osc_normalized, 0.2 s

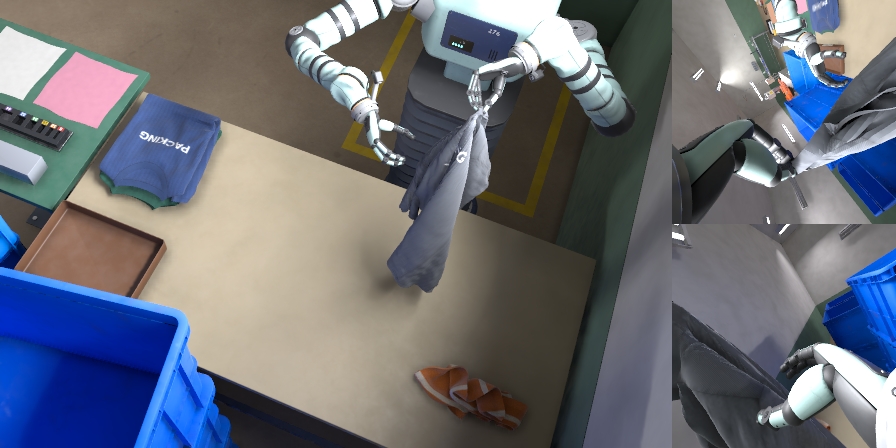R 523 -47 1401, -2 98 -17, 100 2 0, 54, tips 12 6 105, 17 73 105, 3 73 105. L 514 79 1602, 93 10 -34, -10 99 0, 0, tips 11 -33 104, 18 -37 104, 7 -42 105. Base. Camera 1418 100 2671, -45 -15 -88, -39 92 5

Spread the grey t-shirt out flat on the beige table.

[0.000, 0.019, 0.003, 0.000, 0.000, 0.000, -0.34, 0.000, 0.000, 0.000, 0.000, 0.000, 0.000, 0.000, 0.000, 0.000, 0.000, 0.000, 0.000, 0.000, 0.000, 0.000, 1.00, 0.000, 0.000, 0.000, 0.000, 0.000, 0.000, 0.000, 0.000, 0.000, 0.000, 0.000, 0.000]
